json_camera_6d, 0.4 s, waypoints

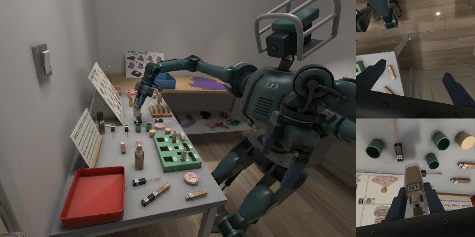R -219 -68 961, -42 89 15, 62 41 -67, 34. L 237 114 442, -11 89 43, -5 43 -90, 110. Base. Camera 1305, 11 -90 -43
{"right": {"position": [-0.219, -0.068, 0.961], "rotation": [0.659, 0.194, 0.727, 0.621, 0.405, -0.671], "gripper": 0.034}, "left": {"position": [0.237, 0.114, 0.442], "rotation": [0.993, 0.119, 0.003, -0.049, 0.432, -0.901], "gripper": 0.110}, "base": [0.000, 0.000, 0.000]}

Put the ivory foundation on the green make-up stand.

{"right": {"position": [-0.143, -0.006, 0.852], "rotation": [0.319, 0.048, 0.947, 0.912, 0.257, -0.320], "gripper": 0.027}, "left": {"position": [0.238, 0.114, 0.442], "rotation": [0.993, 0.117, 0.004, -0.047, 0.431, -0.901], "gripper": 0.110}, "base": [0.000, 0.000, 0.000]}
